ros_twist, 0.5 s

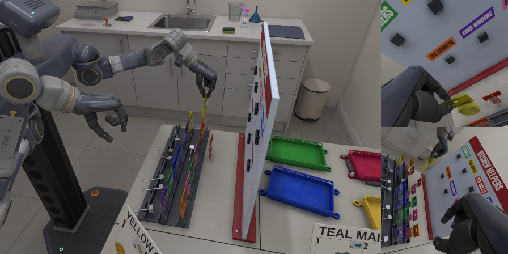R 427 -261 390, 29 0 -96, 55 82 17, 15, tips 15 25 125, 15 67 126, 6 43 75, -10 40 66, -21 39 59. L 602 160 279, 4 0 -100, -100 -8 -4, 0, tips 15 -40 124, 18 -53 126, 6 -44 64, -10 -42 58, -22 -41 52. Base. Camera 705 -726 788, -15 78 -60, 98 18 0

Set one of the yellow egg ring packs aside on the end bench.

right_twist: {linear: {x: 0.001, y: 0.000, z: 0.000}, angular: {x: 0.00, y: 0.00, z: 0.00}}
right_gripper: {position: 0.015}
right_thumb: {thumb_x: 0.000, thumb_y: 0.000, thumb_z: 0.000}
right_index: {index_x: 0.000, index_y: 0.000, index_z: 0.000}
right_middle: {middle_x: 0.000, middle_y: 0.000, middle_z: 0.000}
right_ring: {ring_x: 0.000, ring_y: 0.000, ring_z: 0.000}
right_little: {little_x: 0.000, little_y: 0.000, little_z: 0.000}
left_twist: {linear: {x: 0.067, y: 0.043, z: -0.186}, angular: {x: 0.00, y: 0.00, z: 0.00}}
left_gripper: {position: 0.000}
left_thumb: {thumb_x: 0.000, thumb_y: 0.000, thumb_z: 0.000}
left_index: {index_x: 0.000, index_y: 0.000, index_z: 0.000}
left_middle: {middle_x: 0.000, middle_y: 0.000, middle_z: 0.000}
left_ring: {ring_x: 0.000, ring_y: 0.000, ring_z: 0.000}
left_little: {little_x: 0.000, little_y: 0.000, little_z: 0.000}
cmd_vel: {linear: {x: 0.000, y: 0.000}, angular: {z: 0.000}}
